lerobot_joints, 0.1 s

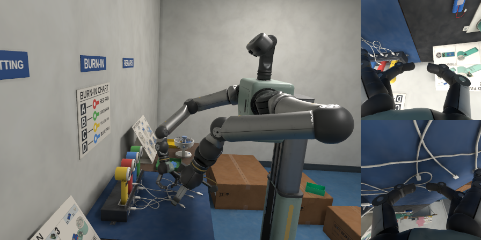R joints 71 24 -104 77 -56 12 -59, 480 -42 42, -24 37 -90, -92 -38 9, 19, tips 0 -19 129, 23 102 129, 0 17 131, -23 102 129. L joints 65 101 -77 131 -51 -10 12, 426 417 253, 44 -12 -89, 26 97 0, 23, tips 0 21 129, 23 -102 129, 0 -19 131, -23 -101 131. Torso joints 852. Base. Camera 403 1210 724, 3 -97 -23, -100 -4 5
{"right_j1.pos": 70.8, "right_j2.pos": 23.6, "right_j3.pos": -104.1, "right_j4.pos": 76.6, "right_j5.pos": -55.8, "right_j6.pos": 12.4, "right_j7.pos": -58.9, "right_grip.pos": 15, "right_thumb_x.pos": 0.0, "right_thumb_y.pos": -19.1, "right_thumb_z.pos": 128.5, "right_index_x.pos": 23.0, "right_index_y.pos": 102.2, "right_index_z.pos": 129.0, "right_middle_x.pos": 0.0, "right_middle_y.pos": 17.2, "right_middle_z.pos": 130.5, "right_ring_x.pos": -23.0, "right_ring_y.pos": 102.2, "right_ring_z.pos": 129.5, "left_j1.pos": 65.0, "left_j2.pos": 101.0, "left_j3.pos": -76.8, "left_j4.pos": 131.3, "left_j5.pos": -51.4, "left_j6.pos": -10.5, "left_j7.pos": 12.0, "left_grip.pos": 18, "left_thumb_x.pos": 0.0, "left_thumb_y.pos": 21.1, "left_thumb_z.pos": 128.8, "left_index_x.pos": 23.0, "left_index_y.pos": -102.1, "left_index_z.pos": 129.2, "left_middle_x.pos": 0.0, "left_middle_y.pos": -19.2, "left_middle_z.pos": 130.5, "left_ring_x.pos": -23.0, "left_ring_y.pos": -100.5, "left_ring_z.pos": 131.1, "t1.pos": 852.3, "forward.pos": 0.0, "left.pos": 0.0, "turn_left.pos": 0.0}

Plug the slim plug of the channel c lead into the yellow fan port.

{"right_j1.pos": 70.6, "right_j2.pos": 22.8, "right_j3.pos": -104.4, "right_j4.pos": 75.7, "right_j5.pos": -55.8, "right_j6.pos": 12.7, "right_j7.pos": -59.4, "right_grip.pos": 15, "right_thumb_x.pos": 0.0, "right_thumb_y.pos": -19.4, "right_thumb_z.pos": 128.6, "right_index_x.pos": 23.0, "right_index_y.pos": 101.9, "right_index_z.pos": 129.0, "right_middle_x.pos": 0.0, "right_middle_y.pos": 17.3, "right_middle_z.pos": 130.4, "right_ring_x.pos": -23.0, "right_ring_y.pos": 101.8, "right_ring_z.pos": 129.1, "left_j1.pos": 65.0, "left_j2.pos": 100.9, "left_j3.pos": -76.8, "left_j4.pos": 131.2, "left_j5.pos": -51.4, "left_j6.pos": -10.5, "left_j7.pos": 12.0, "left_grip.pos": 18, "left_thumb_x.pos": 0.0, "left_thumb_y.pos": 21.2, "left_thumb_z.pos": 128.9, "left_index_x.pos": 23.0, "left_index_y.pos": -101.7, "left_index_z.pos": 129.8, "left_middle_x.pos": 0.0, "left_middle_y.pos": -19.2, "left_middle_z.pos": 130.4, "left_ring_x.pos": -23.0, "left_ring_y.pos": -103.2, "left_ring_z.pos": 128.5, "t1.pos": 852.3, "forward.pos": 0.0, "left.pos": -0.1, "turn_left.pos": 0.0}
